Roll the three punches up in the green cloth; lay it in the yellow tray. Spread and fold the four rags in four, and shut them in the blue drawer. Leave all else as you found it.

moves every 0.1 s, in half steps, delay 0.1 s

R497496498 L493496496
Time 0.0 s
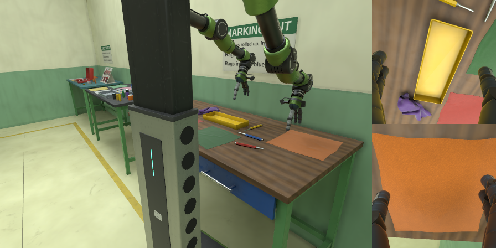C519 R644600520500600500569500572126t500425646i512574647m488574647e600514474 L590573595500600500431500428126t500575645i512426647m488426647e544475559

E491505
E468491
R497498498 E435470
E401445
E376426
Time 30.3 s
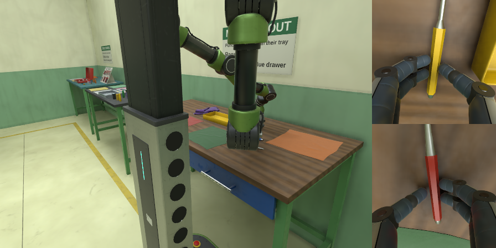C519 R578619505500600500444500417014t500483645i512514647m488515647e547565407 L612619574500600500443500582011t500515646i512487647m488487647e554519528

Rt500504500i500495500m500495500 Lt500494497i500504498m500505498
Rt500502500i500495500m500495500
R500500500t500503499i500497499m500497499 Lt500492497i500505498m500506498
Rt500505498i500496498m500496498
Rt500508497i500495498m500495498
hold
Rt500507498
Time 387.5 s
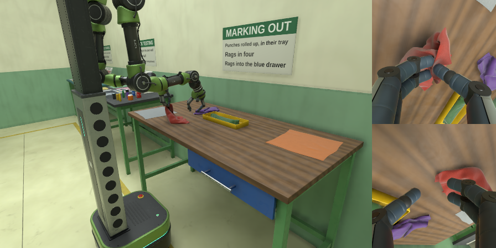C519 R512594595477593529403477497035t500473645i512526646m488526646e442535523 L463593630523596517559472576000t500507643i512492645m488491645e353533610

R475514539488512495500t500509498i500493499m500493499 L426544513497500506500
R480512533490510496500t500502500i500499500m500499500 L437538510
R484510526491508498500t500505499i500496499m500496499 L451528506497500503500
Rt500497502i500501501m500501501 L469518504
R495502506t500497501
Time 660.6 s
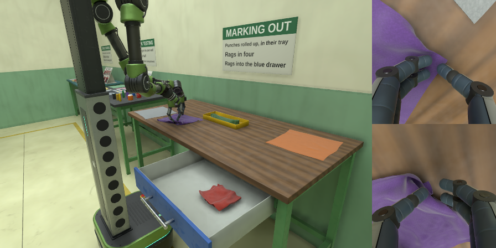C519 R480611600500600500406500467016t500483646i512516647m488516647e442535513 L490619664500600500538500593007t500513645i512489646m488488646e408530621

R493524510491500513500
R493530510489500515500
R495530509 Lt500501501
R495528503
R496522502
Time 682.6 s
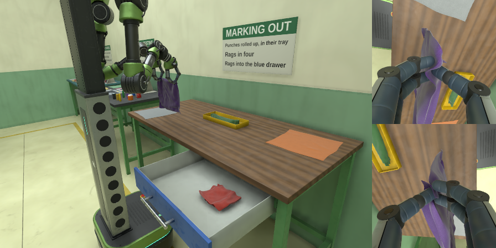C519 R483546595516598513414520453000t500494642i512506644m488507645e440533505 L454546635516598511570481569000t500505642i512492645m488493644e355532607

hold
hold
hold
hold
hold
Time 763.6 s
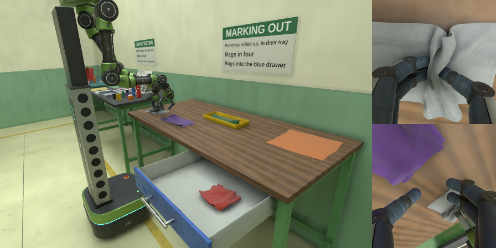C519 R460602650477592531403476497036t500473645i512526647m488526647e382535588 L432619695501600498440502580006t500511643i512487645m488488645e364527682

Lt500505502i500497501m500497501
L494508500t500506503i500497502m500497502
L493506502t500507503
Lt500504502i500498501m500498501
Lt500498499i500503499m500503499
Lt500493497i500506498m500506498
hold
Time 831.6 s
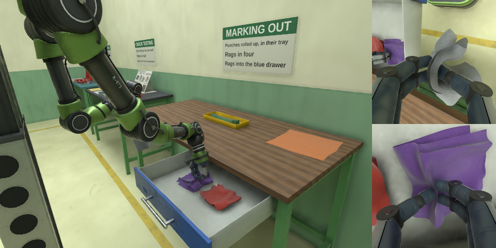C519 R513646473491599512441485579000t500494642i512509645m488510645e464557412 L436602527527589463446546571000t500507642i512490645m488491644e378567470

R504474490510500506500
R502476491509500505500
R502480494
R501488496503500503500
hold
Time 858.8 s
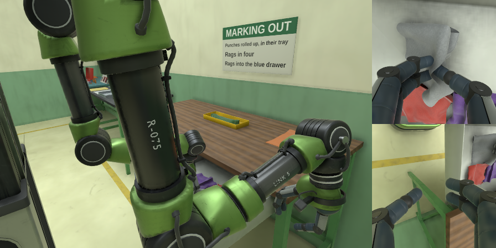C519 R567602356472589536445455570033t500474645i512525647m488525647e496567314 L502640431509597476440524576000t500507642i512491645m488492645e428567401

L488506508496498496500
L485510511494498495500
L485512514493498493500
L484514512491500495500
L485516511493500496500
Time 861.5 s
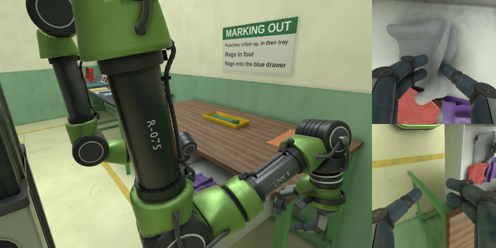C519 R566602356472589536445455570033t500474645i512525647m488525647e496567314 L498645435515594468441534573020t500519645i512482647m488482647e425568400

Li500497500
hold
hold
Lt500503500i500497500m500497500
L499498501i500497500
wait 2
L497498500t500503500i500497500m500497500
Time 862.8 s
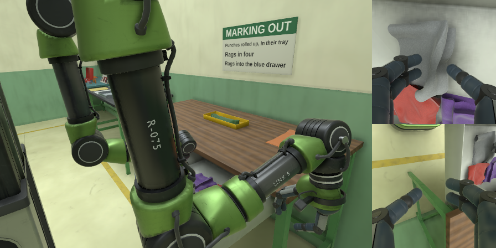C519 R566602356472589536445455570033t500474645i512525647m488525647e496567314 L497642436515594468441534573036t500527645i512474647m488474647e425568400

L485452519499500499500
L484440526497500494500
L482428532494498492500
L481422536492498490500
L479418538492498490500
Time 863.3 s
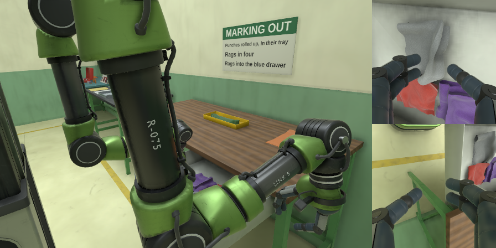C519 R566602356472589536445455570033t500474645i512525647m488525647e496567314 L494630441518592466442538572038t500528645i512473647m488473647e423568399

L479416538492500490500
L481420536494500492500
L482428532493500493500
L486444525
L489466515497500497500
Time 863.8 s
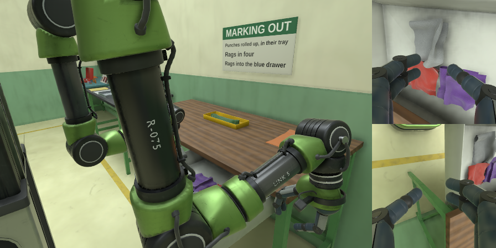C519 R566602356472589536445455570033t500474645i512525647m488525647e496567314 L491615448524589462444545570038t500528645i512473647m488473647e424568400

L495484506
hold
hold
hold
L503502494506508497500t500501500i500499500m500499500
L508508488510518495500t500502500i500498500m500497500
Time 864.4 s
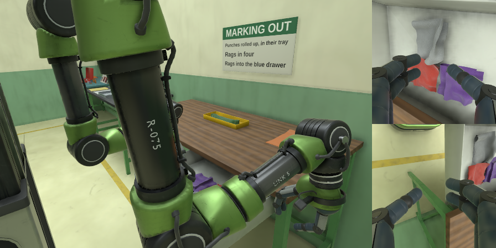C519 R566602356472589536445455570033t500474645i512525647m488525647e496567314 L490613449524589462445545570038t500528645i512473647m488473647e424568400

L512514481515530492500
L514518475519536491500t500503500i500497500m500497500
L517520472522540490500
L517520472524542492500t500503500i500497500m500497500
L517522472524544492500
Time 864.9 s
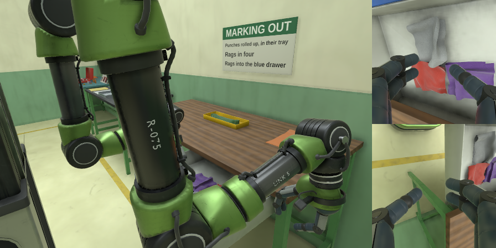C519 R566602356472589536445455570033t500474645i512525647m488525647e496567314 L493617445520593468466537586045t500532645i512470647m488469647e419567396

L517522472521544492500t500503500i500497500m500497500
L517522472521546492500
L517522472519546493500t500503500i500497500m500497500
L517522472521546495500
L518522471520544496500t500503500i500497500m500497500
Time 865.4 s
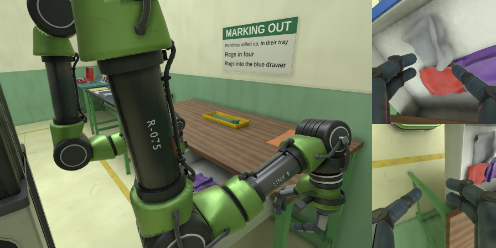C519 R566602356472589536445455570033t500474645i512525647m488525647e496567314 L497621440515596476496525597052t500535645i512466647m488466647e414567394

L518522471520544496500
L517522472520546496500t500503500i500497500m500497500
L517522472518546498500
L517522472518546498500t500503500i500497500m500497500
L516524474517546499500
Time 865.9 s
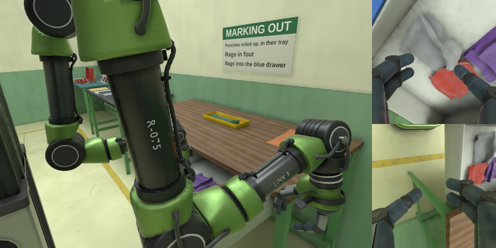C519 R566602356472589536445455570033t500474645i512525647m488525647e496567314 L501626434510598485527512596059t500538645i512463647m488463647e410567394

L516526477516546501500t500502500i500497500m500498500
L514528478514546502500
L516530479514546502500t500502500i500498500m500498500
L515530481513548501500
L515530481513548504500t500502500i500498500m500497500
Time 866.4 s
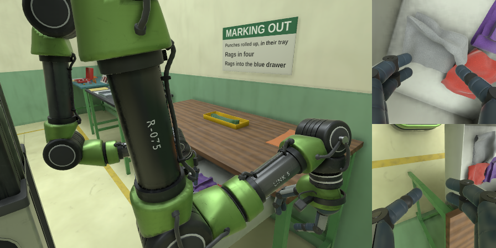C519 R566602356472589536445455570033t500474645i512525647m488525647e496567314 L504632430505600493556503583064t500541645i512460647m488460647e409567395

L515530481513548504500
L512532481512546505500t500502500i500498500
L509534487509538505500
L505536491506530503500t500501500
L500538500504518501500
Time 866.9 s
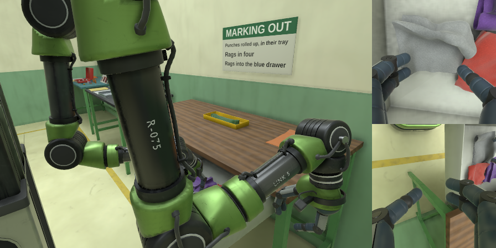C519 R566602356472589536445455570033t500474645i512525647m488525647e496567314 L507639427500600499577500564067t500543645i512458647m488458647e411567396

L495536506
L488530513500504500500
L484520518
L483514522
L483510522
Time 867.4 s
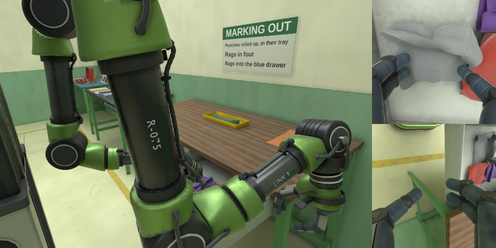C519 R566602356472589536445455570033t500474645i512525647m488525647e496567314 L505644430500600500580500560068t500543645i512458647m488458647e411567395

L481508524
L480506522
L480504522
L480504522
L481506524
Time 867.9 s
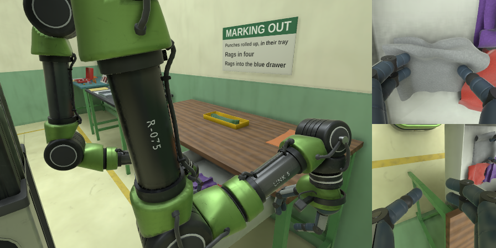C519 R566602356472589536445455570033t500474645i512525647m488525647e496567314 L501646434500600500580500560068t500543645i512458647m488458647e410567394

L481508524
L483512522
L484514518
L487516515
L488516513
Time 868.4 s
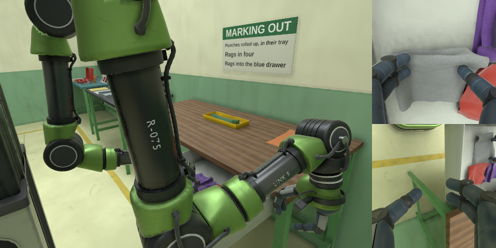C519 R566602356472589536445455570033t500474645i512525647m488525647e496567314 L498648439500600500580500560068t500543645i512458647m488458647e410566393

L489514512
L492514509
hold
L497504503
hold
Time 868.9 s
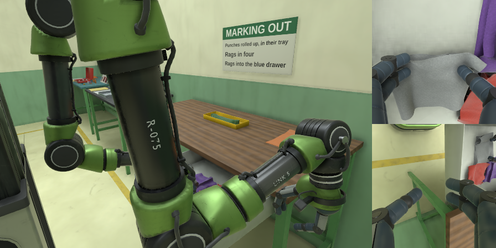C519 R566602356472589536445455570033t500474645i512525647m488525647e496567314 L497651440500600500580500560068t500543645i512458647m488458647e410567392

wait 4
L499502499
hold
hold
L499502499
hold
hold
hold
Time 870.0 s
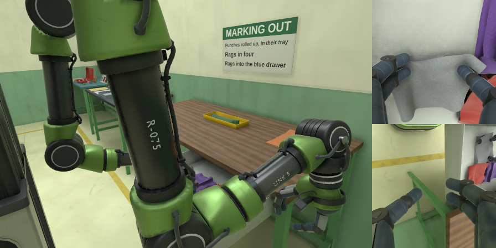C519 R566602356472589536445455570033t500474645i512525647m488525647e496567314 L497651440500600500580500560068t500543645i512458647m488458647e410567392

Lm500499499
L497496500t500502500i500499499m500498499
L497490500i500498499
L497480500t500504501i500497500m500496500
L497472500t500503500m500498500
L499458499501500499500t500499500i500501500m500501500
L497442494503500497500t500496499i500504500m500504500
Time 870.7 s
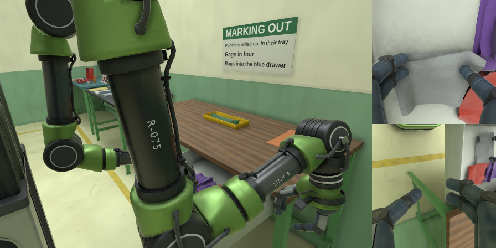C519 R566602356472589536445455570033t500474645i512525647m488525647e496567314 L497647440500600500580500560074t500546646i512455647m488455646e409566392

L495426490505500494500t500488499i500509500m500509500
L491414486507500493500t500480497i500515499m500515499
L489408485507500493500t500495500i500505500m500505500
L491406483505500491500t500498500i500503500m500503500
L492410485505500491500t500503502i500500501m500500501
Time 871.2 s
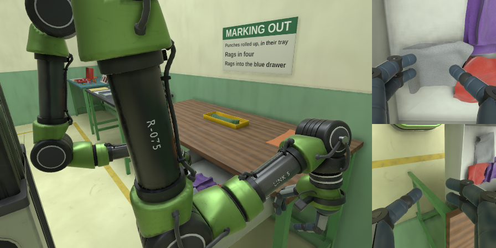C519 R566602356472589536445455570033t500474645i512525647m488525647e496567314 L496631438505600504580494560050t500533645i512466646m488466646e402565389

L491418486504500493500t500501501
L494436489i500501500
L495462493503500497500
hold
L499494499
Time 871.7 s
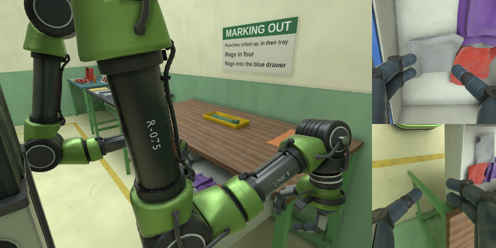C519 R566602356472589536445455570033t500474645i512525647m488525647e497567314 L495620436508599506579490560050t500534646i512467647m488467647e397563388

hold
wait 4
L498498496
hold
hold
L499500499
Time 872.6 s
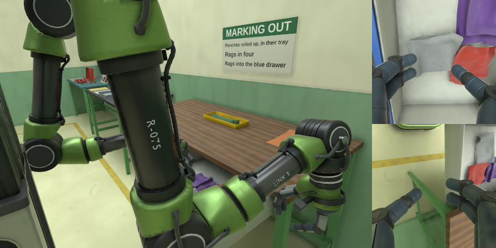C519 R566602356472589536445455570033t500474645i512525647m488525647e497567314 L495619436508599506579490560050t500534646i512467646m488467647e397563388

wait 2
L490500491501500499500t500499500i500501500m500501500
L479498481504500496500t500497500i500503500m500503500
L461500462507500490500t500495499
L445500448509500487500t500497500i500503500m500503500
L433502434512500484500t500496499i500503499m500503499
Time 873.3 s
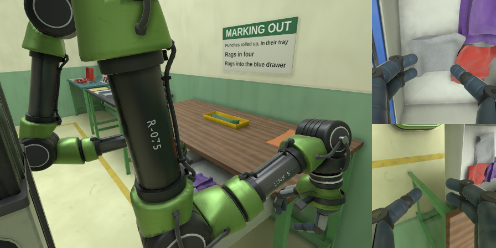C519 R567602356472589536445455570033t500474645i512525647m488525647e496567314 L492620433511599509579486560045t500531645i512469647m488469647e389560387

L425502427513500482500t500490498i500508498m500508498
L425504425513500482500t500499500i500501500m500501500
L427510429513500482500t500494499i500505500m500505500
L437518438510500482500t500500501i500501501m500501501
L448528450510500482500t500498500
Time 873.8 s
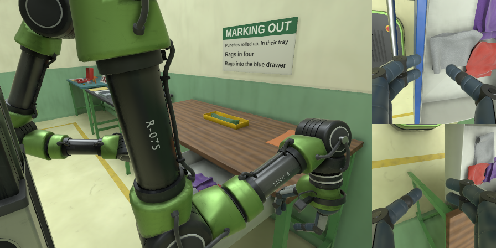C519 R566602356472589536445455570033t500474645i512525647m488525647e497567314 L478621418521596518577472558033t500525644i512475646m488474646e368550403

L457536461509502484500t500492498i500506499m500507499
L461542465509500484500t500500501i500501500m500501500
L464544468509500487500t500496499i500504499m500505499
L469544469508500488500t500503502i500500501m500500501
L476536476507500490500t500499500i500501500m500501500
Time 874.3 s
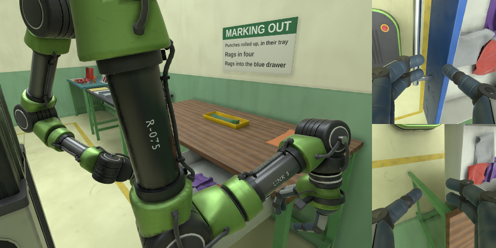C519 R566602356472589536445455570033t500474645i512525647m488525647e497567314 L469628411531592524573461556025t500521644i512478646m488479646e377548434

L482526481504500493500t500502501i500500501m500500501
hold
L493506493501500499500
L496502496
hold
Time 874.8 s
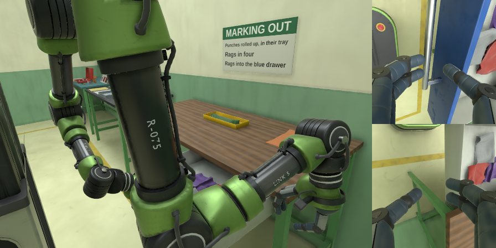C519 R566602356472589536445455570033t500474645i512525647m488525647e497567314 L467633408535590526572457555027t500522645i512478647m488479647e388549443

hold
hold
L501508499
L503518500
L504530501
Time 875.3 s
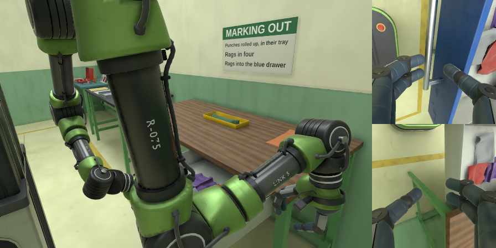C519 R566602356472589536445455570033t500474645i512525647m488525647e497567314 L467634408535590526572457555027t500523645i512478647m488479647e388549442

L506534503
L506534503
L506532505
L506530505
L507528504
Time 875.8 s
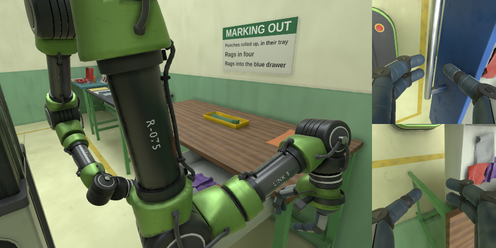C519 R566602356472589536445455570033t500474645i512525647m488525647e497567314 L468641409534590526572457555027t500523645i512478647m488479647e386551437

L507524504t500497499i500503499m500503499
L506518503t500499500i500501500m500501500
Lt500498499i500502499m500503499
Lt500495499i500504499m500504499
L500502500t500501500i500499500m500499500
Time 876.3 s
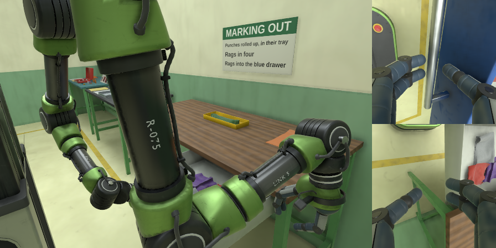C519 R566602356472589536445455570033t500474645i512525647m488525647e497567314 L470644410534590526572457555022t500520644i512481646m488482646e385553433

Lt500499500i500501500m500501500
Lt500495499i500505499m500505499
Lt500489496i500509497m500510497
Lt500500501i500500501m500500501
Lt500502501i500499500m500501500
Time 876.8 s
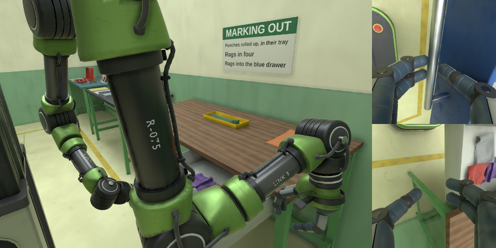C519 R566602356472589536445455570033t500474645i512525647m488525647e497567314 L470644410534590526572457555012t500513642i512484645m488484646e385553433

Lt500500501i500503499m500503499
Lt500492497i500507498m500508497
Lt500493497m500507497
Lt500491496i500510497m500511496
Lt500493497i500509497m500510497
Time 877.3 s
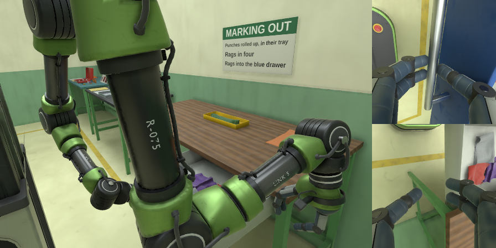C519 R566602356472589536445455570033t500474645i512525647m488525647e497567314 L470645410534590526572457555009t500511642i512485645m488485646e385553433

Lt500492497i500510497m500512497
hold
Li500510497m500511496
Lt500493498i500509497m500510496
Lt500494498i500508497m500509496
Lt500495498m500508497
Lt500497499i500506498m500507498
L503496503501500499500
L507496504
L513496509503500497500t500498499i500506498
L520496513504500496500t500499500
L529496521507500493500
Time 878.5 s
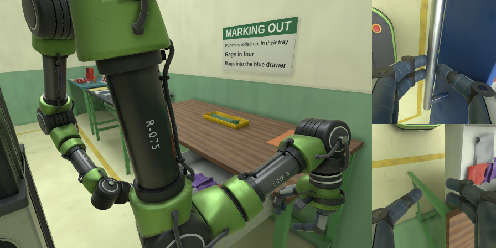C519 R566602356472589536445455570033t500474645i512525647m488525647e497567314 L471644411535590527571456554010t500511643i512484646m488484647e383553430

L541496529507500490500t500500501
L553496537507500490500m500508497
L559498542507500490500t500501500
L565498545509500490500i500505499m500506498
L566498546509500490500
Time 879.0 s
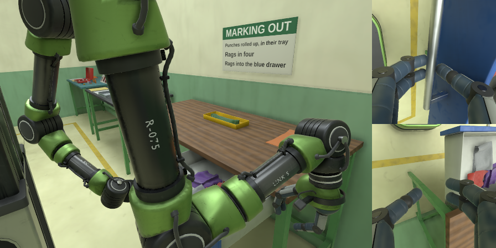C519 R566601356472589536445455570033t500474645i512525647m488525647e497567314 L480644418541586531569449552011t500511643i512483646m488483647e378555413

L568498548509500490500
L569496549508500488500t500499500i500507498m500507498
L566494546508500488500t500498499m500509497
L488500492497500503500
hold
